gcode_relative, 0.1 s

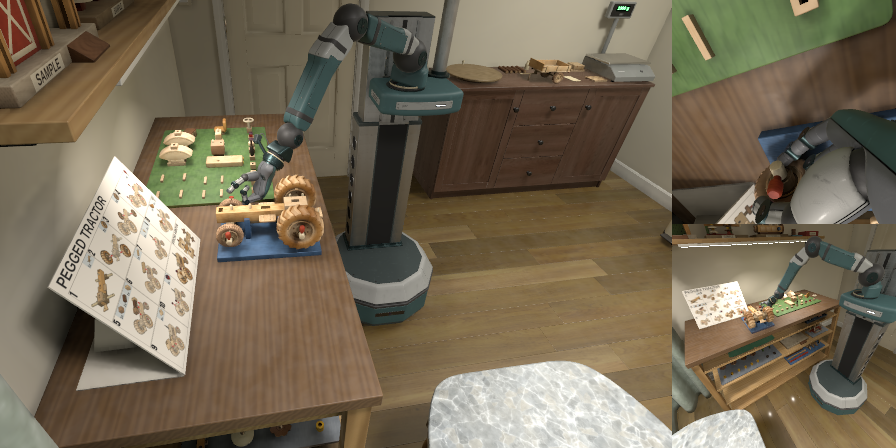R 468 -616 925, 49 -87 -8, 6 13 -99, 15, tips 21 31 122, 20 86 126, 6 34 76. Base. Camera 1473 -533 1560, -79 17 -59, 18 98 4

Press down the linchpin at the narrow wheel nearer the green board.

G91 G1 X0.0 Y0.0 Z0.0 A0.0 B0.0 C0.0 S25.4
M100 (thumb) -2.1 2.0 1.3
M100 (index) 0.9 2.4 -0.5
